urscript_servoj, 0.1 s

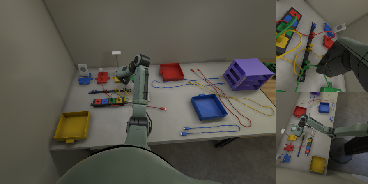R joints 21 36 83 35 -97 -72, 719 -115 54, 18 -10 -98, 53 85 1, 0, tips 20 48 150, 22 63 150, 8 54 80, -13 51 71. Torso joints 547. Base. Head -17 51. Camera 102 -22 720, 60 -18 -78, -29 -96 0
servoj([0.3610, 0.6208, 1.4428, 0.6100, -1.6889, -1.2492])
rq_move(255)
set_thumb([0.020, 0.048, 0.150])
set_index([0.022, 0.063, 0.150])
set_middle([0.008, 0.054, 0.080])
set_ring([-0.013, 0.051, 0.071])
set_torso([0.547])
set_base([0.000, 0.000, 0.0000])
set_head([-0.2980, 0.8988])

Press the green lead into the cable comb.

servoj([0.3454, 0.5764, 1.5007, 0.5566, -1.6334, -1.1726])
set_thumb([0.020, 0.060, 0.146])
set_index([0.024, 0.052, 0.146])
set_middle([0.008, 0.054, 0.078])
set_ring([-0.014, 0.051, 0.070])
set_head([-0.2953, 0.8981])
